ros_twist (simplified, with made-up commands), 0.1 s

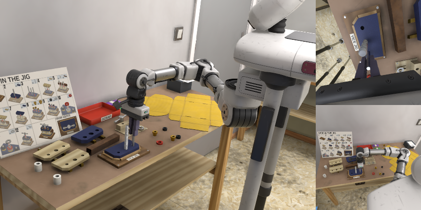R 621 90 913, 0 0 -100, 98 -17 0, 10. Base. Camera -57 1175 1547, 44 -82 -37, -86 -50 9

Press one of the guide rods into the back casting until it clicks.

twist: {linear: {x: -0.001, y: -0.004, z: -0.006}, angular: {x: -0.03, y: -0.03, z: 0.00}}
gripper: {position: 0.021}
cmd_vel: {linear: {x: 0.000, y: 0.000}, angular: {z: 0.00}}
